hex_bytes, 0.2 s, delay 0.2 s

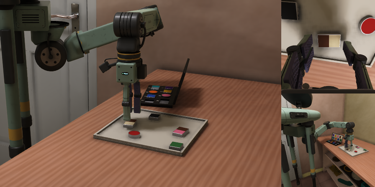R -20 407 1113, 3 100 -1, -23 0 -97, 56. Base. Camera 1276, 1 30 95, 100 -2 0

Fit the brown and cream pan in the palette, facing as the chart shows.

80880A8737FF8047E387F800800800
